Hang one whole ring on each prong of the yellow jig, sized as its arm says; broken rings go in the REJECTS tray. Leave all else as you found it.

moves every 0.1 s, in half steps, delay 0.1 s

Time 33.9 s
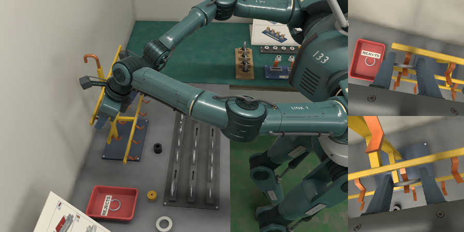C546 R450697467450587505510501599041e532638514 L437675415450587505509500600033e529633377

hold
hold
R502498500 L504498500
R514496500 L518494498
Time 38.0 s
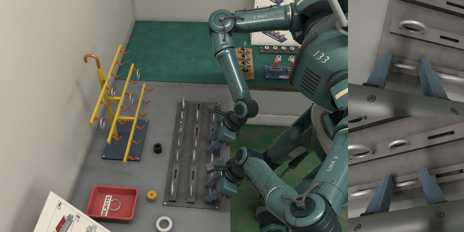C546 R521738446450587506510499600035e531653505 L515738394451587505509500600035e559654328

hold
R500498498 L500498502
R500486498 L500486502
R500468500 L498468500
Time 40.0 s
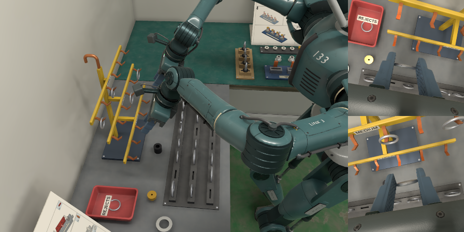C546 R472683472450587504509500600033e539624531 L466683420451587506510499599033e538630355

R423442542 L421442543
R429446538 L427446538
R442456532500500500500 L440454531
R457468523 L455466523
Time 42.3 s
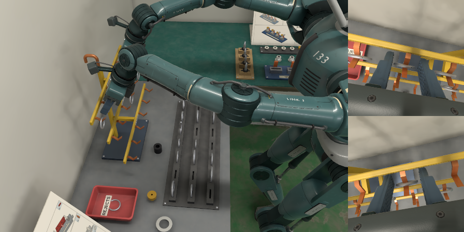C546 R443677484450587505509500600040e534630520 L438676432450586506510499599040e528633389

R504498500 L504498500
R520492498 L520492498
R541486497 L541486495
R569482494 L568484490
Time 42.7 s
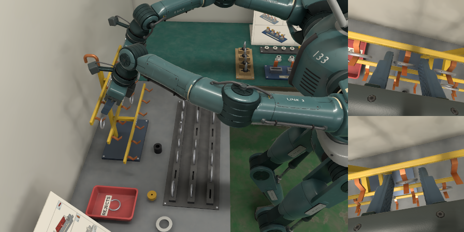C546 R445676484450587505509500600040e535629522 L440676432451587506510499599040e529633387

R589486492500500500520 L588490486498500500520
R597512493 L597516479
R595544493e526492553 L595544477500500500500
R593566494e521498543 L592566472
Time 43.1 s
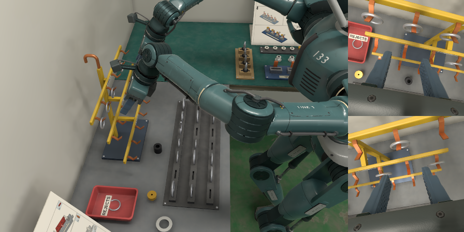C546 R464676482450586504509501600058e542624537 L459676429450586505510500599054e534628366

R591568494e516506534 L589568474
R593568494 L592570472e522512444
R593568494502500500500 L589570474e522512450
R591568494 L588570474
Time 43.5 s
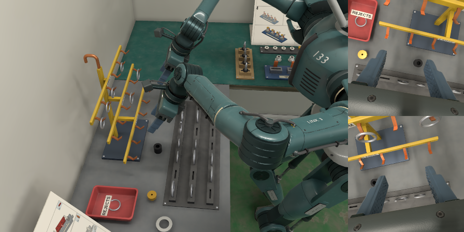C546 R484691481450586504509501600060e545626544 L478690423449586505510500599060e538630353

R591568494500502498500 L588568474
R591570494 L590568472
R591568494 L589568474
R591568494 L589568474
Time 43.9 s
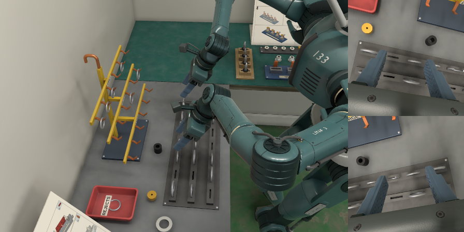C546 R501703480450587505510500599060e545630545 L494703418450586505510500600060e541635347

R591568494 L588568474500500498500
R589566494 L585566475
R583562495 L579560477
R567552495 L565550479
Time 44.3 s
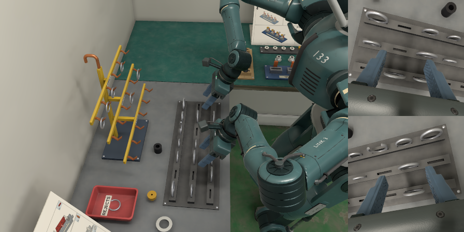C546 R520717479450587504510501599060e543639544 L513717413450587505510500599060e545643341

R551538496 L550538486e507524493
R528520497 L527520493
R510508499
L500500500
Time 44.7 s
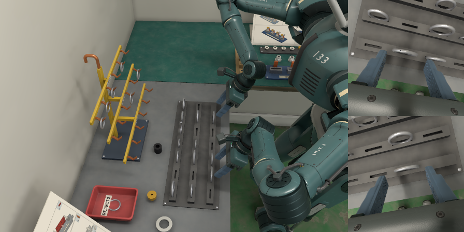C546 R531725478450587504510501600060e540647541 L524725410450587505510500600060e547649339

hold
R496504502 L498504500
R484526502 L486528500
R473550503 L472552503
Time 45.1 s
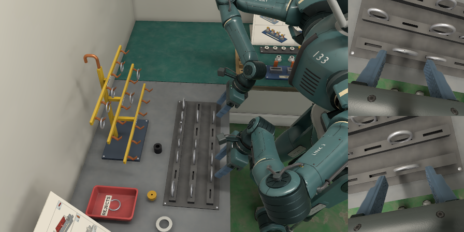C546 R531726478451587504510501600060e540648541 L523726410450587505510500600060e546650339

R472554503 L470554503
R475542503 L475544503
R484526500 L486526500
R492514499 L492514501
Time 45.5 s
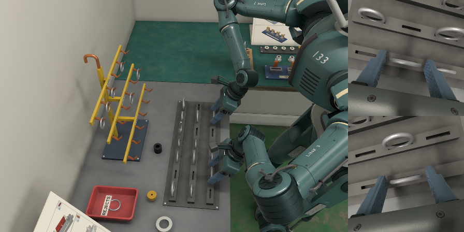C546 R525736479451587505510500600060e540653540 L518736410450587504510501600060e545655342

hold
hold
hold
R500500500500500500485 L500498500500500500485
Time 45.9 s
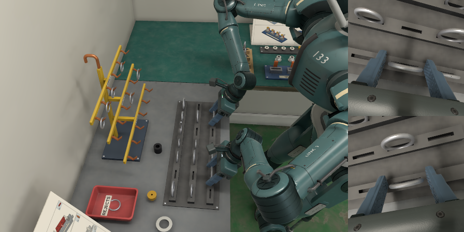C546 R525737479451587504510500600060e540653540 L517737410450587504510501599060e545655342

hold
hold
hold
R500492500 L500494498
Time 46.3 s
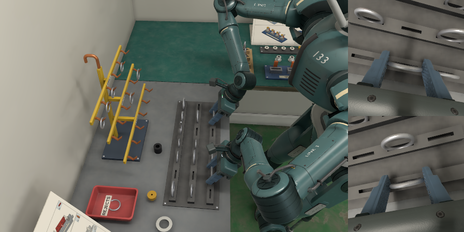C546 R525737479451587504510500600051e540653540 L517737410450587504510501599051e545655342

R500478500e498480496 L500480498
R498458500 L498458500
R498438500 L496436502
R482426502 L479426506
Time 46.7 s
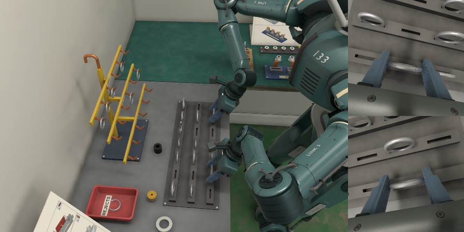C546 R525733479451587504510500600051e540649540 L517733410450587505510500599051e545652341

R455426503502500500500 L456428515
R429442504 L431444524
R409466504 L414468533e474472535
R401484505 L405484536e469482545
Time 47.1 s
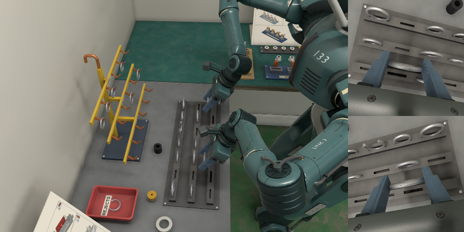C546 R514718479451587505510499600051e542637544 L506717414451587505510500600051e542642344

R399488505 L401488535e468488551
R397488504 L401488535
R399490505 L403490535
R401490505 L406490534
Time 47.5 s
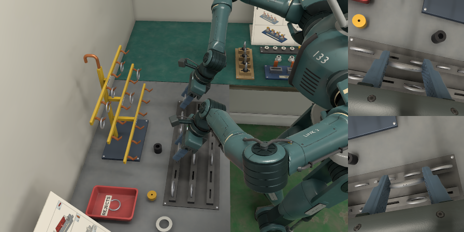C546 R495716480451587506510499600051e542636542 L488715420451587505510500600051e537641352

R405490505 L408490532
R417492505e485500470 L420492529
R435494503 L437494523
R458494501 L460498514
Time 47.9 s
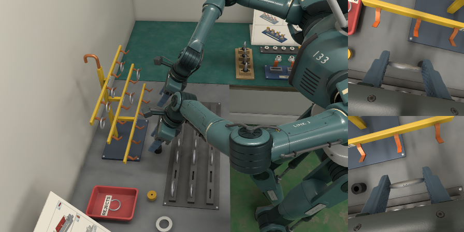C546 R475714481451587506510499600051e539637536 L469713427451587505510500600051e532642364

L481498506
hold
hold
R500500502
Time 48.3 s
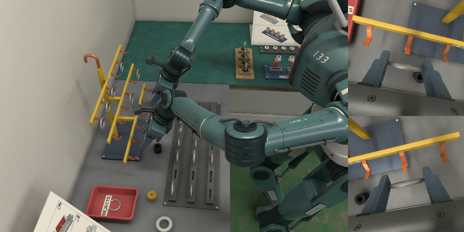C546 R469713481450587506510499600051e538637534 L464712429450587505510500599051e531642368

R490508503 L490508501
R472520503 L473520503
R462534502 L463534506
R462544502 L463542504
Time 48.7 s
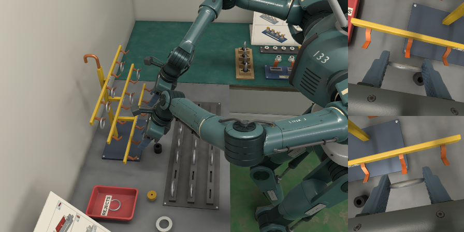C546 R467715482450587506510499600051e537639533 L461714429450587505510500599051e530644369

R473542503 L475540503
R488530501 L488528503
R498514502500500500510 L496516502500500500510
R500504500498500500505 L500506500500500500505
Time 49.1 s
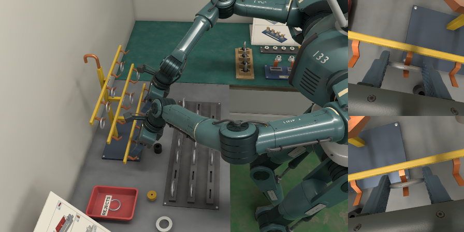C546 R461723482450587506510499600051e535645529 L455722430450587505510500599051e529649374

hold
hold
R508498499 L510496497
R525492497 L529490495
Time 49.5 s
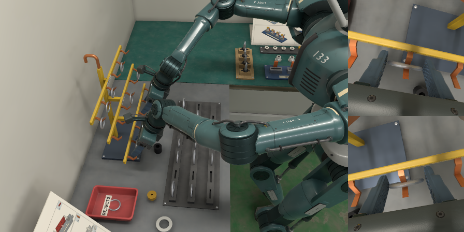C546 R461724482450587505510500600056e535645529 L455723430450587505510500599056e529650375

R547484497 L555482494
R567476497 L579476493
R580482505502500500504 L595484493500498500504
R584496520 L605500494
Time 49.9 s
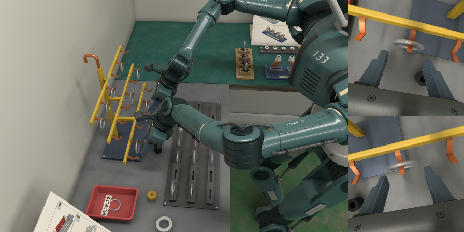C546 R472720482450587505510500600056e538640536 L469719429450587505510500599056e531645365

R585510536500502500500 L611514494
R581516545 L611518496
R577520547500500500500 L609522498e506506481
R575522545 L605522498e504510486
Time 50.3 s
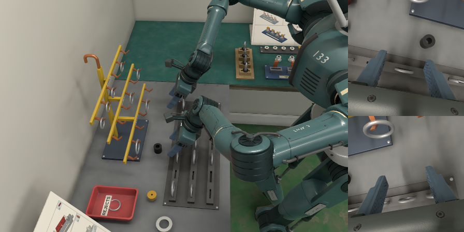C546 R490722489450586505510500599060e545640548 L492721428450586505509500600060e534645358

R566520540 L591518498e503510490
R553516532 L573516496
R532506522 L544508499500500500500
R515504510 L520504498
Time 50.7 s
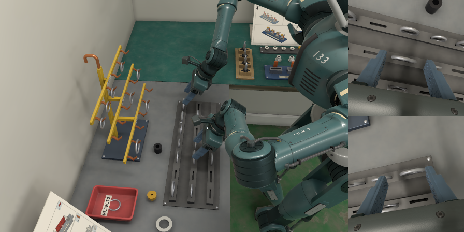C546 R502725496450586505510500600060e550642555 L508725428450587505509500600060e534647357

hold
hold
hold
R484526502e489508489 L485526504
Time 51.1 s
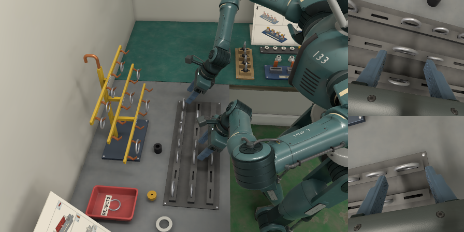C546 R504726497450587505510500600060e552642557 L510725428450587504509500600060e535648357

R470552503e482522482 L471550505
R470556503e482528482 L467556504
R476542501e487522487 L475542503
R486524500 L486524502
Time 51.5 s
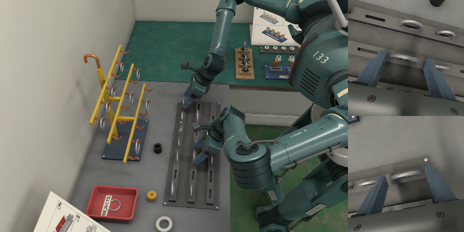C546 R499734498451587505510500599060e549646553 L506733428450587504509500600060e534652359

R492514501 L492514499
hold
L500502500
hold
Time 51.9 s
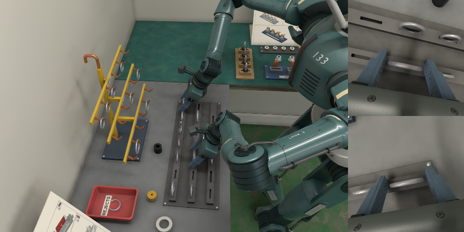C546 R497737498450587505510500600060e548648552 L504737429450587504509500600060e534654360

R500500500500500500485 L500500500500500500485
hold
hold
hold
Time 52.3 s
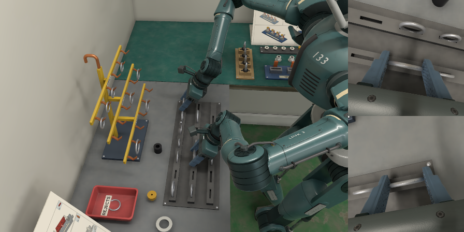C546 R497737498450587505510500600051e548648552 L504737429450587504509500600051e534654360

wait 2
R502494500 L500492500
R502486500 L500480500
R500472500 L500460500
R500456500 L498440502
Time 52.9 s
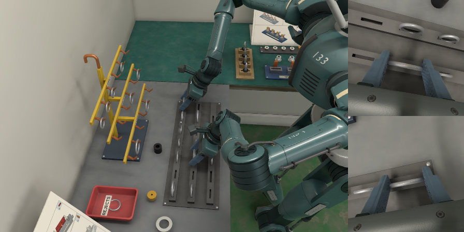C546 R497735498450587505510500600051e548646553 L504734429450587504509500600051e534652359

R496442500 L483428506
R488434501 L464428516
R474438501 L443440526
R458448499 L426462536
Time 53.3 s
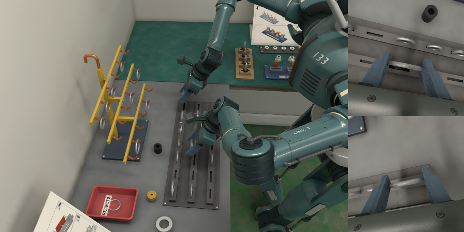C546 R496725498450587505510500599051e550641554 L500721430450587505509500600051e534645359

R444460498 L415480541
R436474499e483482476 L411486542500502500500
R434482499 L415488541
R436484499 L417486539
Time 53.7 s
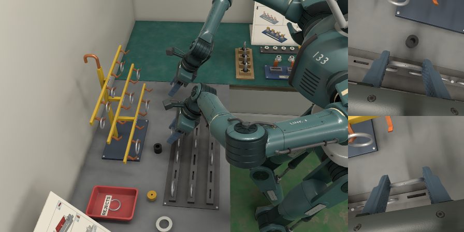C546 R483716498450587505510500599051e547635550 L481715439451587505510500600051e530643371

R444488500 L428490534
R456490501 L443492528
R472494499 L464496518
L483498506
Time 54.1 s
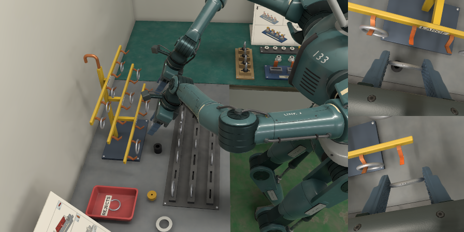C546 R473714498450587505510500599051e545635547 L468713445451587505510500599051e528644379

hold
hold
R500500502
R490508503 L490508501
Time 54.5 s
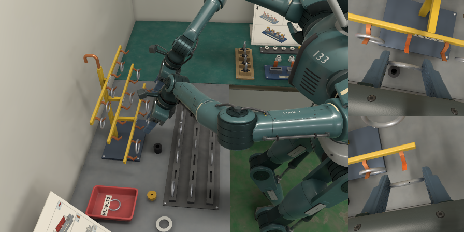C546 R471713498450586505510500599051e544636546 L466712446451587505510500599051e528644381

R471520505 L470518503
R463534504 L461532504
R466542502498500500500 L465544504
R478540502 L477542503
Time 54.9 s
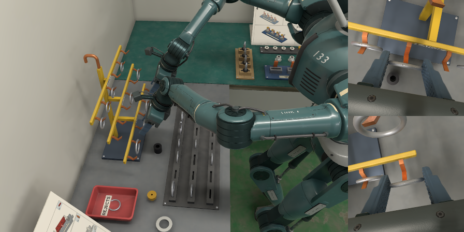C546 R466718499450587505510500599051e541640542 L460717446451587505510500599051e528649386

R488530501 L490528501
R496516500500500500510 L496514500500500500510
R500506500500500500505 L500506500500500500505
hold
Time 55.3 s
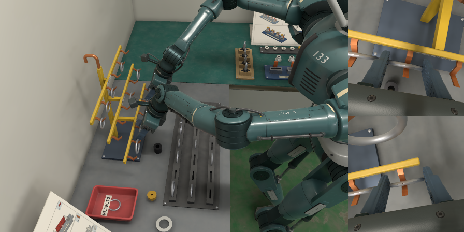C546 R463724499450587505510500599057e540643541 L457723446451587505510500599051e528652387

hold
R510496499 L510496499
R528488497 L528490497
R555482494 L553482492
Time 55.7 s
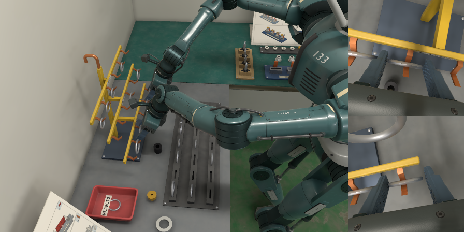C546 R464724499450587505510500599056e541643541 L458723447451587505510500599056e528652387

R580478487 L578478485
R593486474502500500495e519476526 L592486472500500500495
R595504458e505490507 L594504456
R593520446e493500489 L591520444
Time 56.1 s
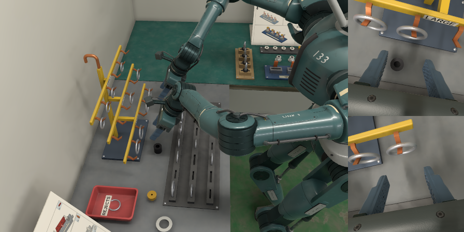C546 R479720496450586505510500600052e545638547 L473719444450587505510500599056e528646377

R587526441e486512480 L587528441e517498436
R577522446 L576524448
R561518459 L559520458
R539512474 L537514474500498500500
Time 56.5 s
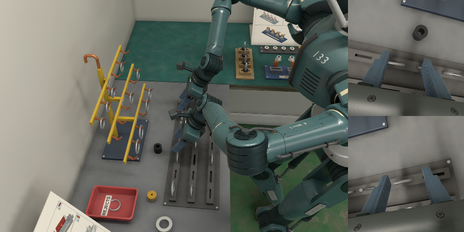C546 R497724484450587505510500599051e543640544 L491723433450587505510500599051e532646363

R517506488 L517508488
R502500496498500498500
R498500500
hold
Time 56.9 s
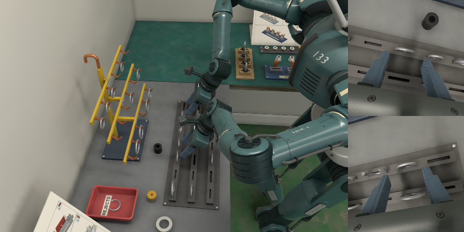C546 R503725481451587505510500599051e541642542 L496725429450586505510500600051e533647360

R492516501 L492516501
R473544503 L475542503
R465560504 L467558504
R467554504 L470554503
